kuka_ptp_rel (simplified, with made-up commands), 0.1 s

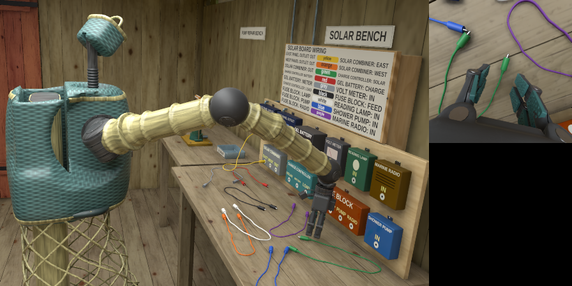R joints 126 47 21 81 130 61 49, 783 -546 56, -7 6 -100, 68 74 0, 54. Torso joints 654. Base. Camera -95 -1675 726, 36 90 -26, 93 -36 5

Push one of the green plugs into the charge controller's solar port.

PTP_REL {A1 -0.28, A2 -0.03, A3 -0.02, A4 0.15, A5 -0.03, A6 -0.40, A7 0.36}
